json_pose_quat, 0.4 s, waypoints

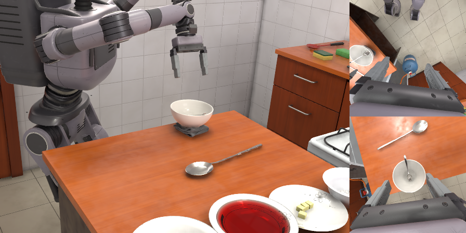R 513 -158 204, 26 -34 -90, -79 -61 0, 94. L 404 120 322, 0 0 -100, 0 100 0, 94. Camera 747 -1525 650, -19 90 -40, 97 22 5
{"right": {"position": [0.513, -0.158, 0.204], "rotation": [0.097, 0.876, -0.429, 0.196], "gripper": 0.094}, "left": {"position": [0.404, 0.120, 0.322], "rotation": [0.000, 0.001, -1.000, 0.000], "gripper": 0.094}}

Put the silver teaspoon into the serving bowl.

{"done": true}
